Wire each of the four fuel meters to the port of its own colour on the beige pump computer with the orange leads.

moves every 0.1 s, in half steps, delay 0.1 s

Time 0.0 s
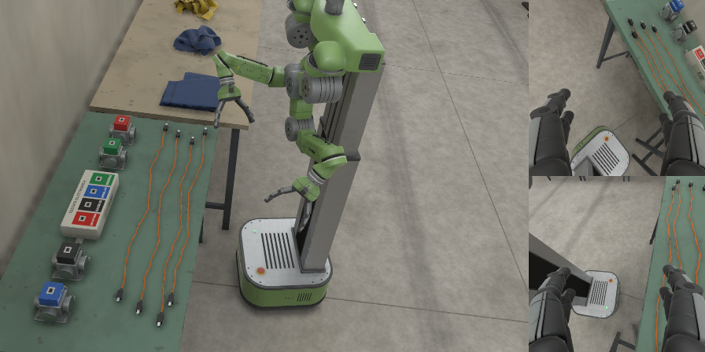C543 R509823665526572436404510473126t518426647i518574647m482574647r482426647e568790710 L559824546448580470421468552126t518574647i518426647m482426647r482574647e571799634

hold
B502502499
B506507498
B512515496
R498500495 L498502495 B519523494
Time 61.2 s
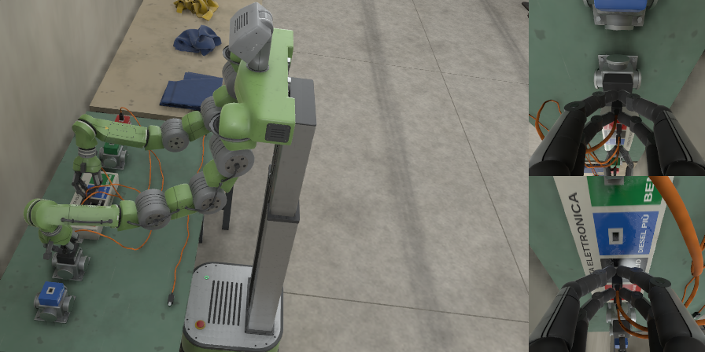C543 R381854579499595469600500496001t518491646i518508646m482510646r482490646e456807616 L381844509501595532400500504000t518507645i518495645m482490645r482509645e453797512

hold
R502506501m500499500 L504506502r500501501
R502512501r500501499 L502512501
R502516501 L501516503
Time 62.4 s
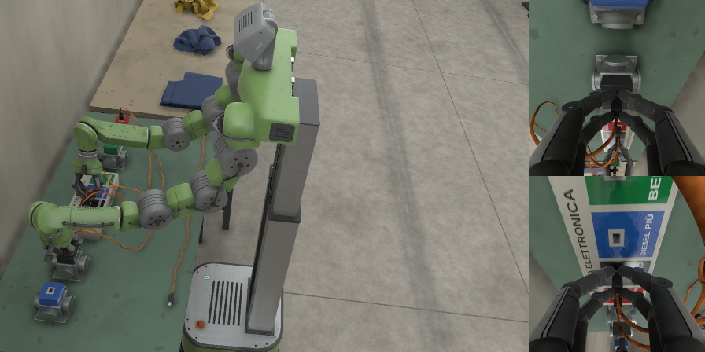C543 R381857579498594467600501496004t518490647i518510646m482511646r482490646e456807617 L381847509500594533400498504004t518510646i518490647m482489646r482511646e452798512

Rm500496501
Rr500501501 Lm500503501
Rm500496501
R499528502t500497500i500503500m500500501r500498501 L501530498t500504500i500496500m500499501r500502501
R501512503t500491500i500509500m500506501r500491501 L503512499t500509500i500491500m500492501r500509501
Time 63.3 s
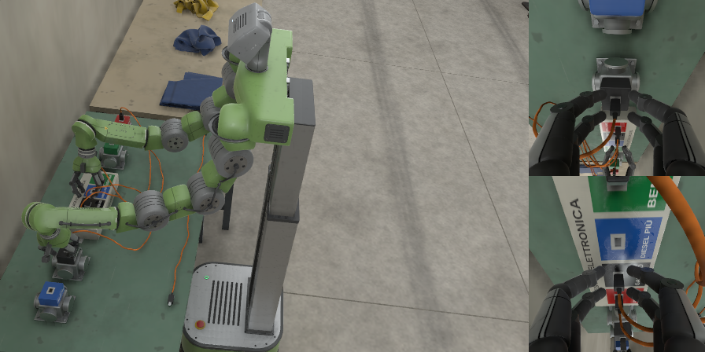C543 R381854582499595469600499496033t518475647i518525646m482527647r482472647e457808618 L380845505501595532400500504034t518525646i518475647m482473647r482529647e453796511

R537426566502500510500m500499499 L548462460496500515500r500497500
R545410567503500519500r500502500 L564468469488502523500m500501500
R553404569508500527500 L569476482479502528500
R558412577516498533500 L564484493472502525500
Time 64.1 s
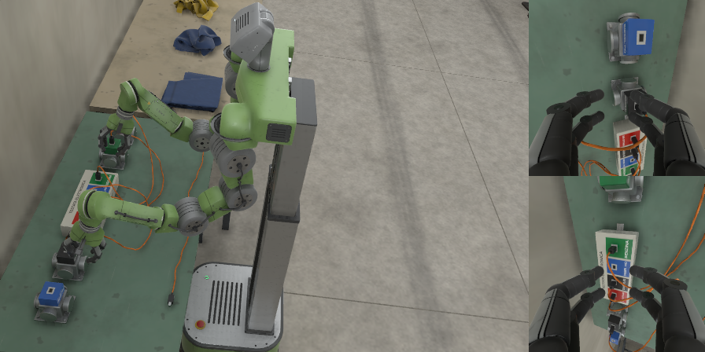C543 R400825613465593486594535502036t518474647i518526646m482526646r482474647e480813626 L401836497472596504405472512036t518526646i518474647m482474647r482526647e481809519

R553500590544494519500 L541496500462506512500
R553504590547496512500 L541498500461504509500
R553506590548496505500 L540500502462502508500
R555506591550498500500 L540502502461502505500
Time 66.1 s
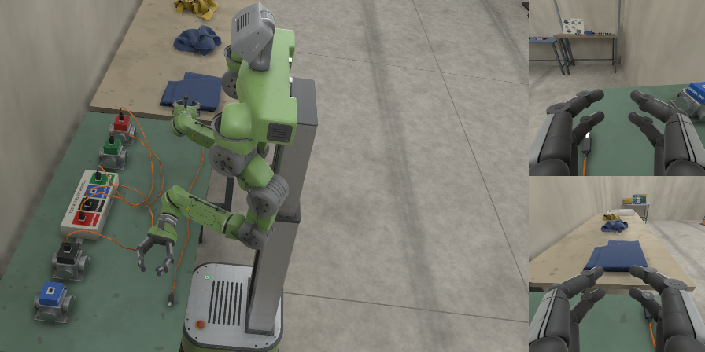C543 R461844710502532595600500498036t518474647i518526646m482526646r482474647e531825621 L457846492487530405401499513037t518526646i518474647m482474647r482526647e534817518

R559586515500510500500 L543566490501480498500
R543568506 L523556497
R530546502 L509540499503496499500
R515524500 L503520499
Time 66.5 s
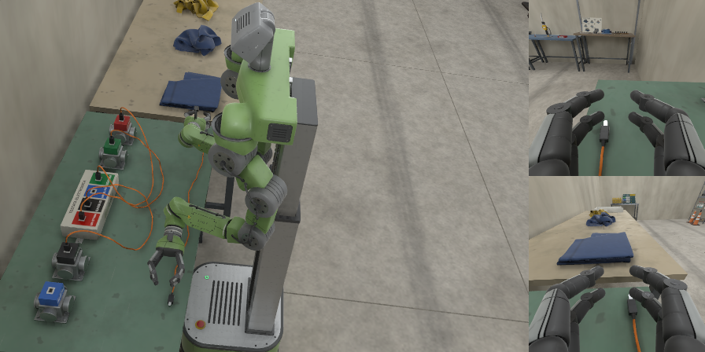C543 R471858712506531595600500493036t518474647i518526646m482526646r482474647e534825617 L464858491496530405400500504037t518526646i518474647m482474647r482526647e533819519

L500506500
hold
L500500500
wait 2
L498500499
R498500499
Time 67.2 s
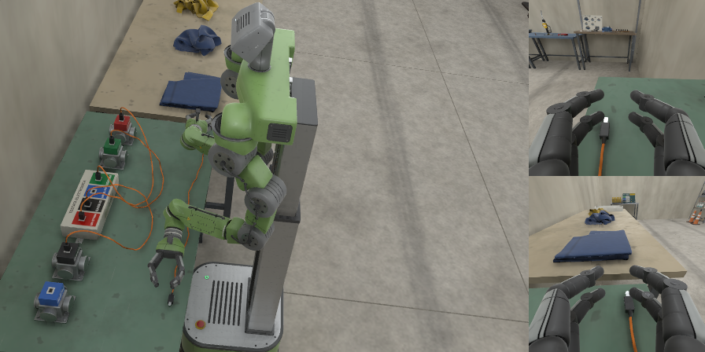C543 R471859712507532595600500493036t518474647i518526646m482526646r482474647e534825617 L464859491496531405400500504037t518526646i518474647m482474647r482526647e533820519

L498500499
hold
hold
hold
B497500500
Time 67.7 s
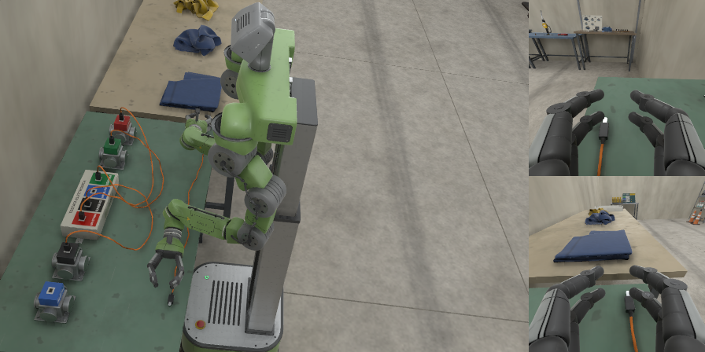C543 R471859712507532595600500493036t518474647i518526646m482526646r482474647e534825617 L463859490496531405400500504037t518526646i518474647m482474647r482526647e533820519

B488500500
B481500500
B482500500
hold
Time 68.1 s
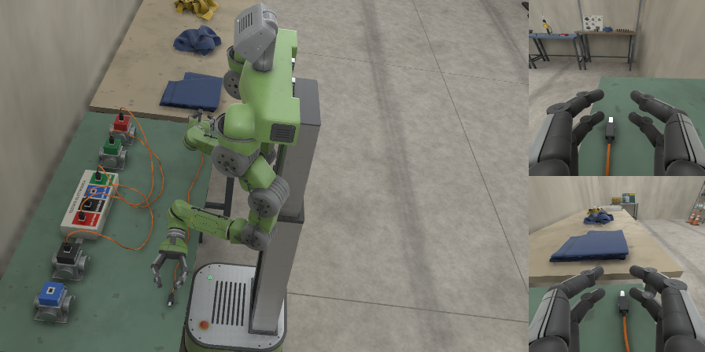C543 R476859712507532595600499493036t518474647i518526646m482526646r482474647e538825617 L468859490496531405400500504037t518526646i518474647m482474647r482526647e537820519

hold
hold
R487504501501500498500
hold
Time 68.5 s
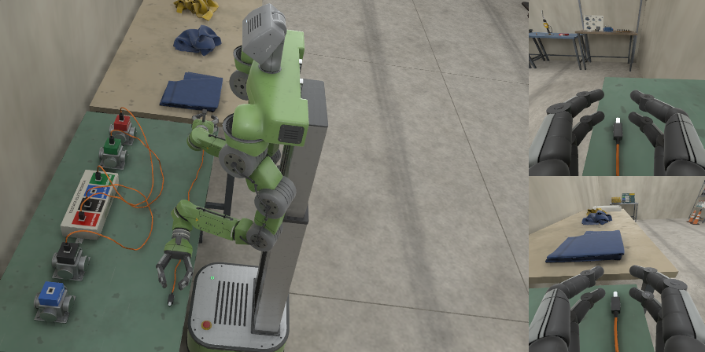C543 R477859712507531595600499493036t518474647i518526646m482526646r482474647e540825617 L469859490496531405400500504037t518526646i518474647m482474647r482526647e539820519

hold
hold
hold
hold
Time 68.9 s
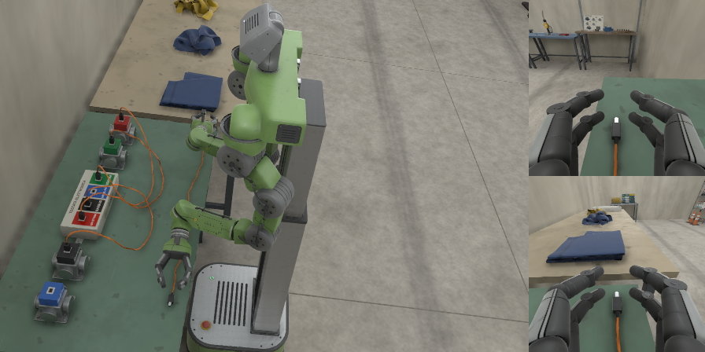C543 R478859711506531595600500493036t518474647i518526646m482526646r482474647e540825617 L470859490496531405400500504037t518526646i518474647m482474647r482526647e539820519

hold
R497516501 L497516501
R497532501500498500500 L497532501
R499542502 L500544500
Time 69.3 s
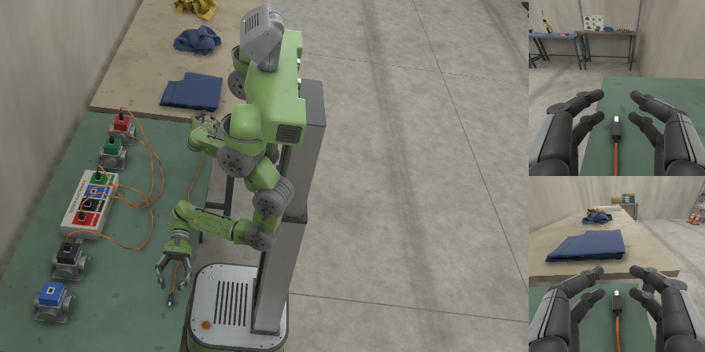C543 R477861712506531595600500493036t518474647i518526646m482526646r482474647e540825617 L469861490496531405400500504037t518526646i518474647m482474647r482526647e539820519

R498544504502498501500 L500546500500498500500
R499542502 L500542500
R498534499 L499534502
R498526499 L499526502
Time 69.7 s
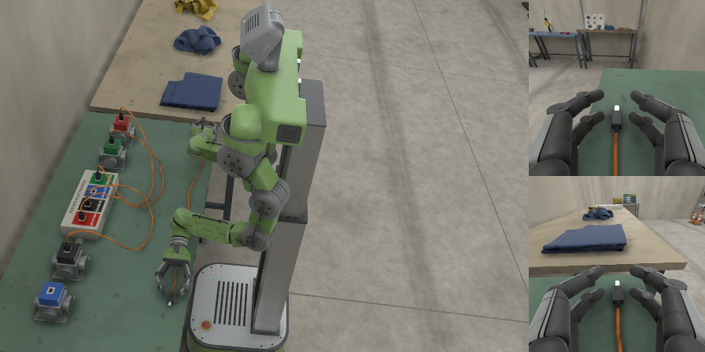C543 R477870712505530595600500494036t518474647i518526646m482526646r482474647e538826618 L469870490497530405400500503037t518526646i518474647m482474647r482526647e536823520

R500520500 L500520500
R503512499 L501510498
L502504501
R500500500
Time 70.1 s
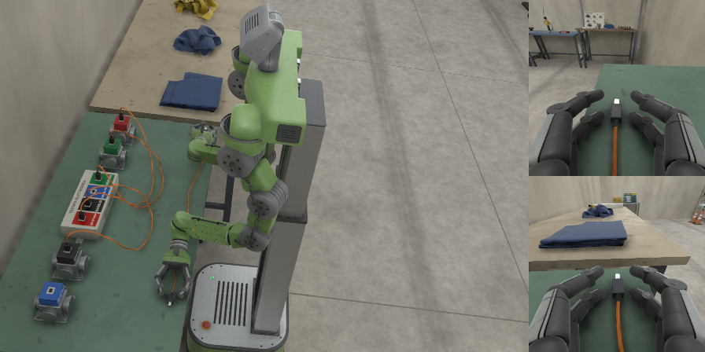C543 R477874712505530595600500495036t518474647i518526646m482526646r482474647e537827618 L469874491497531405400500503037t518526646i518474647m482474647r482526647e535824521

hold
Lm500509500r500490500
Lm500519495r500480494
Lm500521493r500479493
Lm500520491r500480491
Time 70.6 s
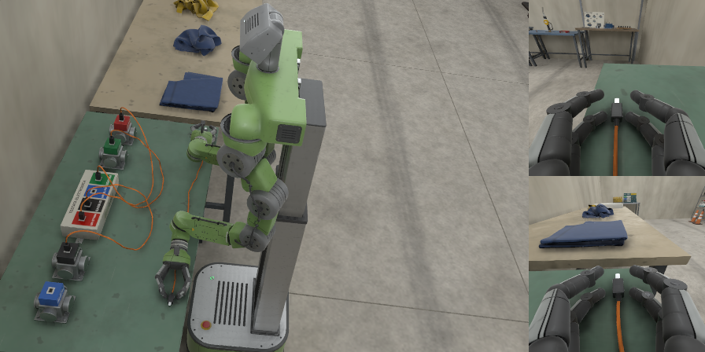C543 R477874712505530595600500495036t518474647i518526646m482526646r482474647e537827618 L469874491497531405400500503037t518526646i518474647m482482646r482517646e535824521

Lm500520491r500481491
hold
Lm500519491r500481491
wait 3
Rm500488501r500512501
Rm500479493r500521493
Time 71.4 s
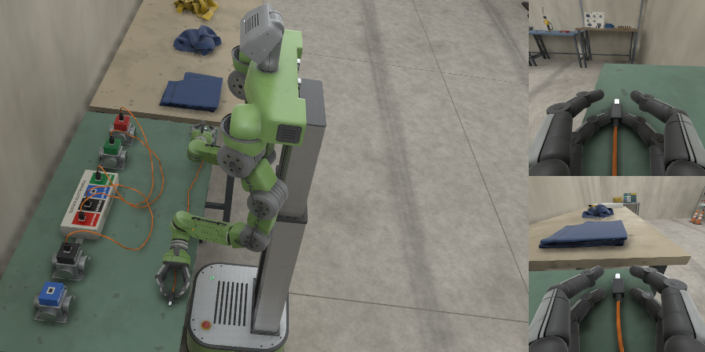C543 R477874712505531595600500495036t518474647i518526646m482526646r482474647e537827618 L469874491497531405400500503037t518526646i518474647m482485644r482514644e535824521

Rm500480493r500521493
Rm500480491r500520491
Rm500481491r500519491
hold
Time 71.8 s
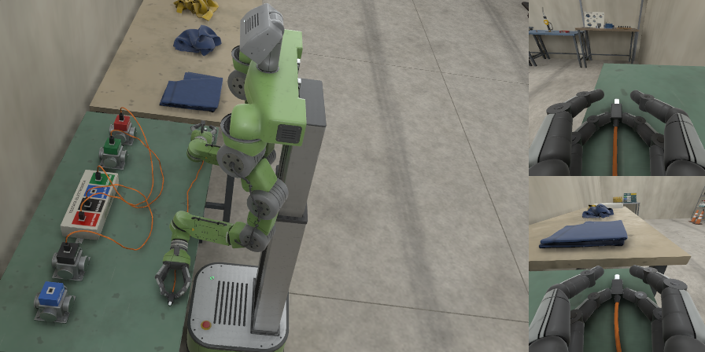C543 R477874712505531595600500495036t518474647i518526646m482514644r482486644e537827618 L469874491497531405400500503037t518526646i518474647m482485644r482514644e535824521

Rr500519491
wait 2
R498482499 L500484500
R494462498 L500466500
R481446494 L501450507
R470440489 L502442512
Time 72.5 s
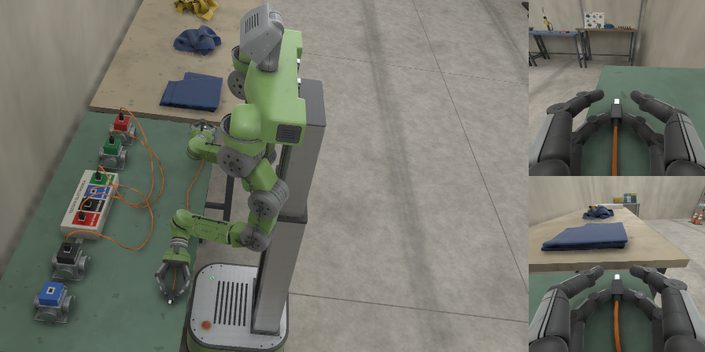C543 R476870712505531595600500495036t518474647i518526646m482514644r482486644e538827618 L469870491497531405400500503037t518526646i518474647m482485644r482514644e536823520

R465448489 L502446512
R473462491 L500458511
R483478495 L499476506
hold
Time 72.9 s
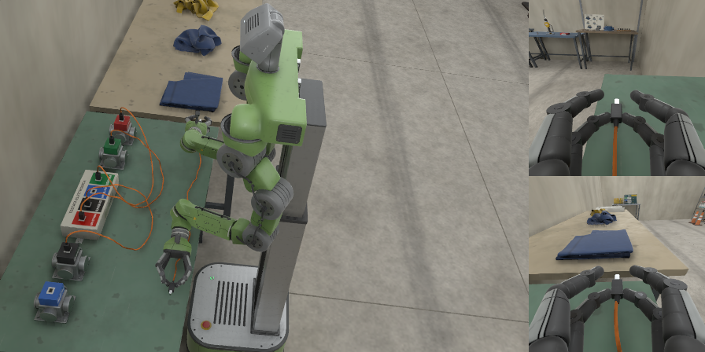C543 R470860710505531595600500495036t518474647i518526646m482514644r482486644e537826621 L469860493497531405400500503037t518526646i518474647m482485644r482514644e537820518

hold
hold
hold
L500500500 B501500500
B508503500
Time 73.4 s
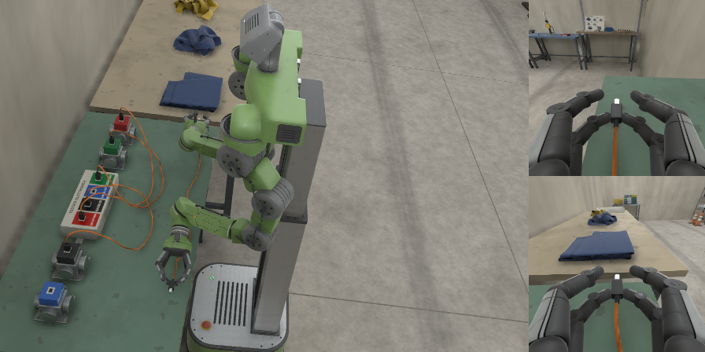C543 R469859709505530595600500495036t518474647i518526646m482514644r482486644e536826621 L469859493497531405400500503037t518526646i518474647m482485644r482514644e537820519

B519507500
B526510500
B522508500
L493504497501500498500
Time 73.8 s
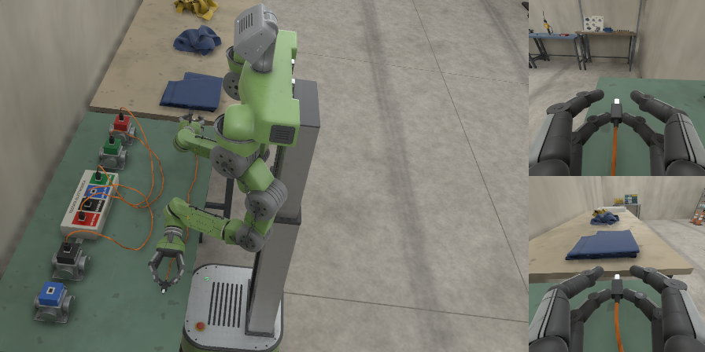C543 R460859706505530595600500495036t518474647i518526646m482514644r482486644e528826618 L460859490497531405400500503037t518526646i518474647m482485644r482514644e528820516

L504498500
hold
hold
hold
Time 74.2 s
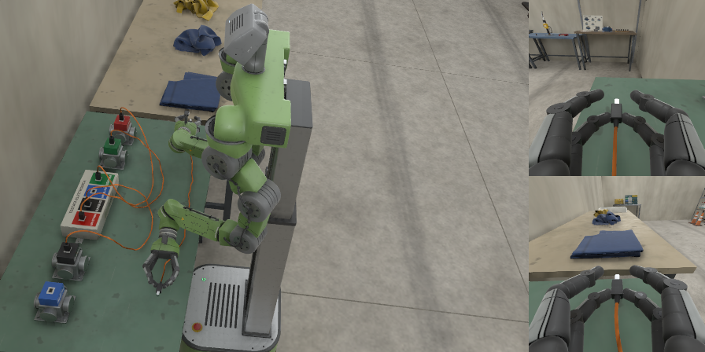C543 R461859706505531595600500495036t518474647i518526646m482514644r482486644e527826618 L461858490497531405400500503037t518526646i518474647m482485644r482514644e528819515

hold
hold
hold
hold
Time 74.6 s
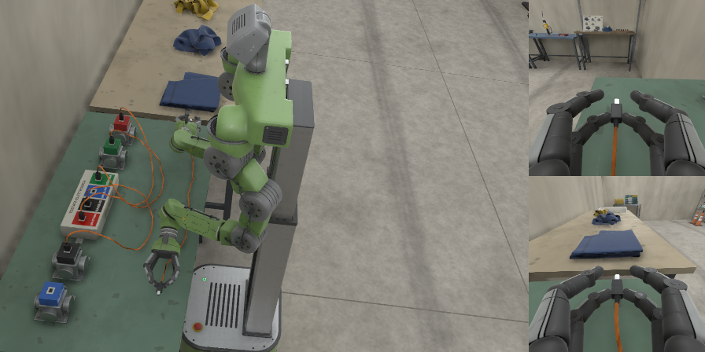C543 R460859706505530595600500495036t518474647i518526646m482514644r482486644e528826618 L460859490497531405400500503037t518526646i518474647m482485644r482514644e528820516

hold
R494482493 L498484499
R481464483 L486468496
R465440474500498500500 L475452492500504500500
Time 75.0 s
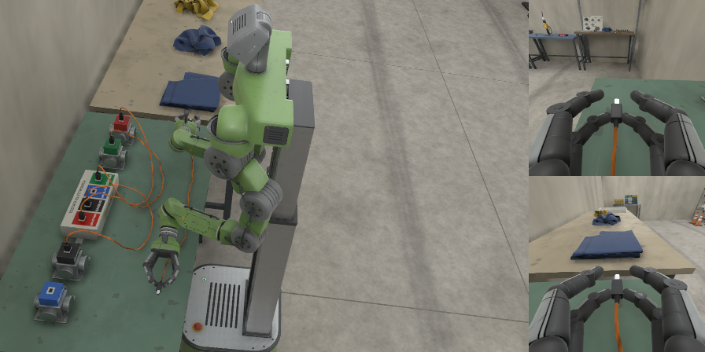C543 R459855705505530595600500495036t518474647i518526646m482514644r482486644e527826619 L459856490497531405400500503037t518526646i518474647m482485644r482514644e528819516

R457424468497494501500 L465442489500508500500
R451412462491488501500 L455434487500512500500
R449410456487482501500 L445430485502516501500
R446416448480478502500 L436438481509518499500
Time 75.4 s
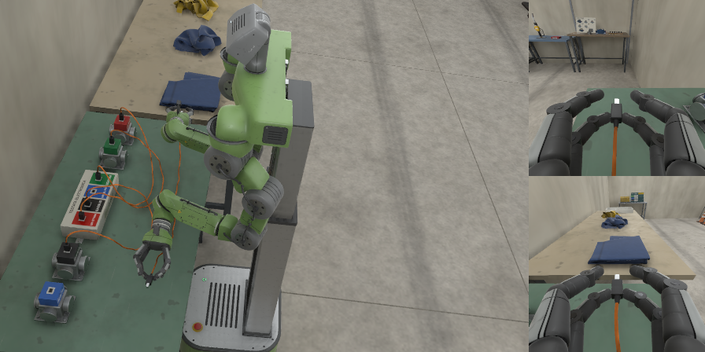C543 R448838697497536593600500503036t518474647i518526646m482514644r482486644e525824623 L449842487489532406401500511037t518526646i518474647m482485644r482514644e528818519

R444422443473476506500 L433448480518518499500
R444436443469476506500 L437464479526512500500
R446450444466478507500 L445476481532506501500
R448460443464480508500 L451484483535504500500
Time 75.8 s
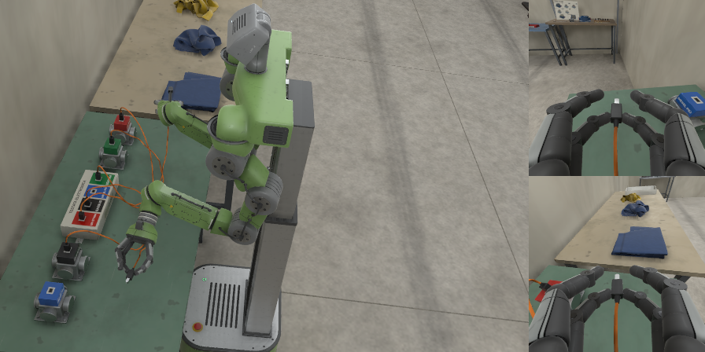C543 R437825684481554582598507519036t518474647i518526646m482514644r482486644e519822625 L436835483482548414402498519037t518526646i518474647m482485644r482514644e522819525

R451468442464484508500 L458490486533502499500
R452476440462488508500 L462494486533502499500
R453484436462490508500 L465496485533500499500
R452490434461494505500 L465496485535500500500
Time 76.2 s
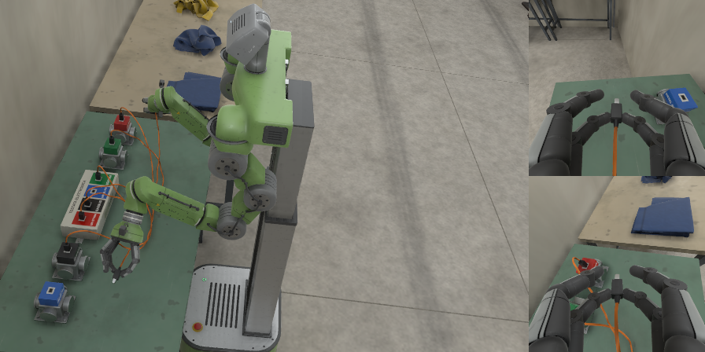C543 R426821671470572562595518525036t518474647i518526646m482514644r482486644e508819626 L428834480482567428402494519037t518526646i518474647m482485644r482514644e511819527

R450494433460498502500 L465498485535500500500
R449496430457498503500 L465500485533500499500
R451498431459498504500 L467500486533500499500
R453498432459500504500 L467500486533500499500
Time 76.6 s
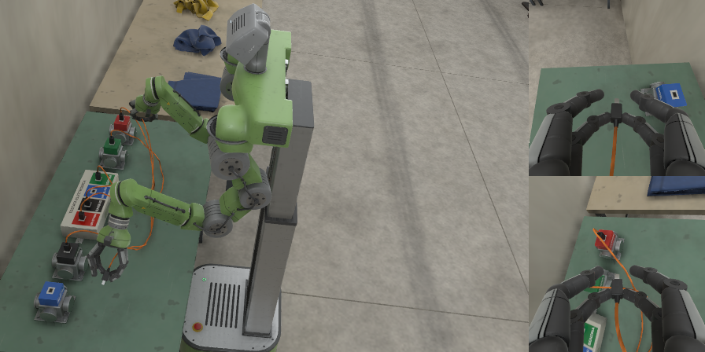C543 R415820655468586539594527520036t518474647i518526646m482514644r482486644e496814627 L420835478483583447402491517037t518526646i518474647m482485644r482514644e498816526

R453498432459500504500e455474504 L467500486533500499500e466492488
R451498431460500502500 L467500486534498497500
R452500429459500500500 L467500486535498495500
R452502429458500497500 L464500487533498495500
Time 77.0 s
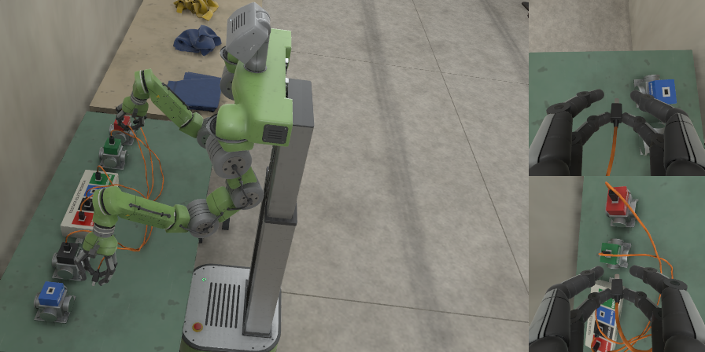C543 R404820639467594512594532511036t518474647i518526646m482514644r482486644e485809628 L412836475485594469401489513037t518526646i518474647m482485644r482514644e486811520

R449502430459502495500 L466500488533498495500
R447500425461504490500 L466502488533496495500
R443500419462504486500 L466502488533496495500
R440500411468502484500 L466502488533498495500
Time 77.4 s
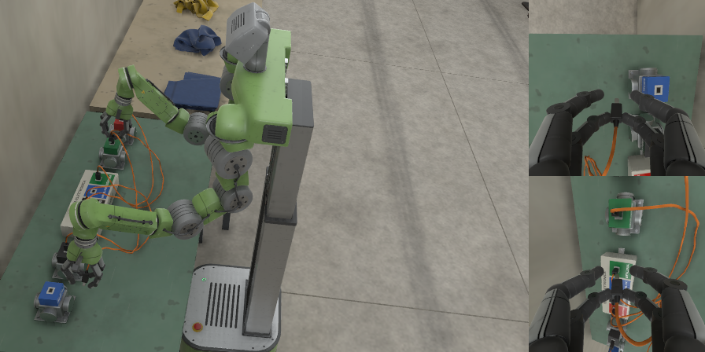C543 R394821625473596489596527502036t518474647i518526646m482514644r482486644e476807628 L406836473490599489401491509037t518526646i518474647m482485644r482514644e477806513

R439506409470502483500 L466502488531498494500
R444524413477502482500 L462502486532498492500e446454453
R451548422485502480500e457506488 L457504488532498492500e441450449
R466578442492500483500e473500486 L449504487530498491500e430452444
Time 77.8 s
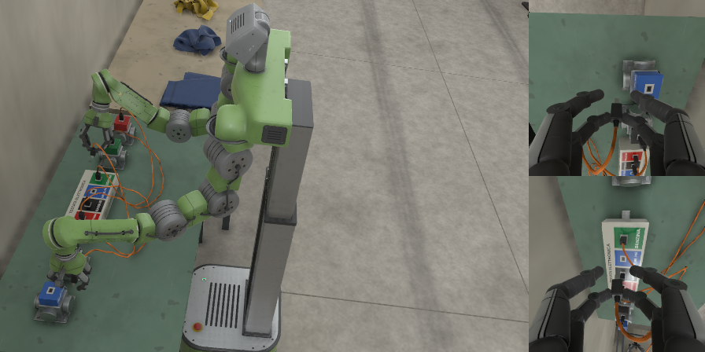C543 R382824605486595472599513497036t518474647i518526646m482514644r482486644e459803625 L397838471496599513400495505037t518526646i518474647m482485644r482514644e465797503

R483598462495500487500e493496486 L441504485528498490500
R502604481498500490500 L440508487523498492500
R513594490500502496500 L443512491512500497500
R520572498 L457516499504500500500
